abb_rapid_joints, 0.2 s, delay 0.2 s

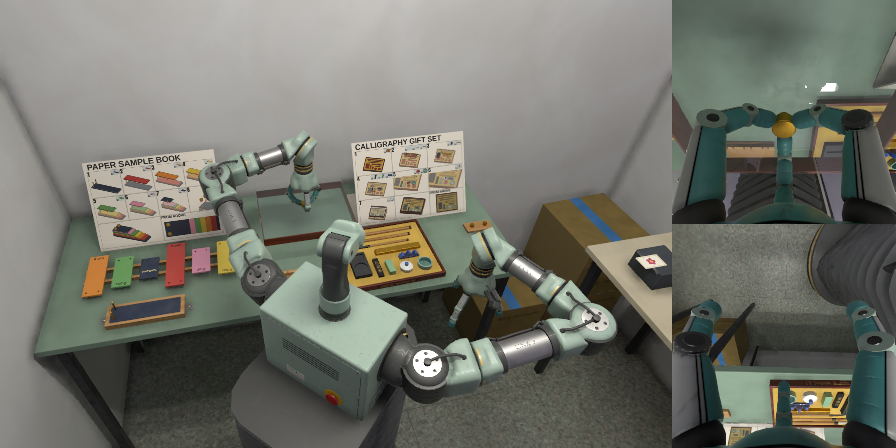R joints 100 47 -87 124 -118 116 109, 401 -202 110, 0 0 -100, -32 95 0, 142, tips 0 -82 147, 71 41 147, -71 41 147. L joints 113 65 -103 97 -120 118 -22, 467 418 134, 0 0 -100, 97 -23 0, 20, tips 0 18 132, 16 -9 132, -15 -8 132. Torso joints 268. Base. Camera -493 -338 1159, 62 41 -67, 56 -83 1
T_ROB_R: MoveAbsJ [99.7,47.3,-87.2,123.7,-118.0,116.2,109.4], vmax, fine, tool0;
T_ROB_R: g_MoveTo 142.1;
T_ROB_R: Set_thumb [0.0,-81.8,146.7];
T_ROB_R: Set_index [70.7,40.8,146.7];
T_ROB_R: Set_middle [-70.7,40.8,146.7];
T_ROB_L: MoveAbsJ [112.6,64.8,-103.1,96.6,-119.9,118.3,-21.8], vmax, fine, tool0;
T_ROB_L: g_MoveTo 20.1;
T_ROB_L: Set_thumb [0.0,18.3,131.6];
T_ROB_L: Set_index [16.2,-8.8,132.5];
T_ROB_L: Set_middle [-15.5,-8.0,131.8];
Set_torso [268.1];
Set_base [0.0,0.0,0.0];

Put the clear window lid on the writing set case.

T_ROB_L: MoveAbsJ [110.5,64.0,-96.9,115.8,-117.0,118.6,-1.2], vmax, fine, tool0;
T_ROB_L: g_MoveTo 5.5;
T_ROB_L: Set_thumb [0.0,10.9,127.0];
T_ROB_L: Set_index [4.7,-1.9,124.0];
T_ROB_L: Set_middle [-5.5,-2.9,124.8];
Set_base [0.0,0.1,0.0];
